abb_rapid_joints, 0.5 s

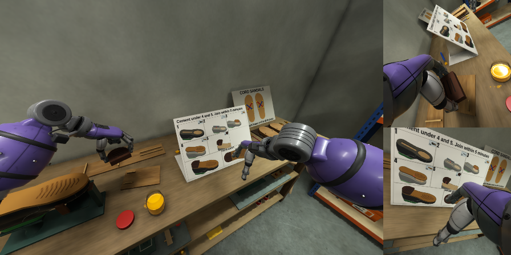R joints 64 65 -37 126 50 -75 62, 491 -232 162, 3 21 -98, 99 -15 0, 91, tips 15 -7 125, 23 98 127, 6 101 126, -10 40 66. L joints 77 42 -27 90 75 -88 -27, 565 219 196, 0 -1 -100, -58 81 0, 66, tips 15 -6 125, 24 -87 125, 6 -87 125, -10 -42 56. Torso joints 427. Base. Camera 177 -11 532, 85 -10 -52, -12 -99 0
T_ROB_R: MoveAbsJ [64.3,64.7,-37.4,125.7,50.0,-74.9,62.3], vmax, fine, tool0;
T_ROB_R: g_MoveTo 91.1;
T_ROB_R: Set_thumb [14.7,-7.0,124.5];
T_ROB_R: Set_index [23.3,97.6,126.8];
T_ROB_R: Set_middle [6.2,100.7,125.7];
T_ROB_R: Set_ring [-10.0,40.1,66.0];
T_ROB_L: MoveAbsJ [77.3,41.6,-26.6,89.8,75.5,-87.8,-26.8], vmax, fine, tool0;
T_ROB_L: g_MoveTo 66.3;
T_ROB_L: Set_thumb [14.5,-5.9,124.7];
T_ROB_L: Set_index [23.6,-87.2,125.3];
T_ROB_L: Set_middle [6.3,-87.2,124.9];
T_ROB_L: Set_ring [-10.1,-42.2,56.1];
Set_torso [427.1];
Set_base [0.0,0.0,0.0];

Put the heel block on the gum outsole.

T_ROB_R: MoveAbsJ [64.3,64.7,-37.4,125.8,50.0,-75.0,62.4], vmax, fine, tool0;
T_ROB_R: g_MoveTo 91.4;
T_ROB_R: Set_thumb [14.7,-6.8,124.6];
T_ROB_R: Set_index [23.6,100.6,125.7];
T_ROB_R: Set_middle [6.2,100.9,125.7];
T_ROB_R: Set_ring [-10.0,40.1,66.1];
T_ROB_L: MoveAbsJ [60.0,62.3,-10.6,105.5,72.9,-82.5,0.8], vmax, fine, tool0;
T_ROB_L: g_MoveTo 51.5;
T_ROB_L: Set_thumb [15.7,-27.9,123.4];
T_ROB_L: Set_index [22.7,-75.2,124.3];
T_ROB_L: Set_middle [6.2,-77.8,123.8];
T_ROB_L: Set_ring [-10.0,-41.5,56.4];
Set_base [0.1,0.1,0.0];
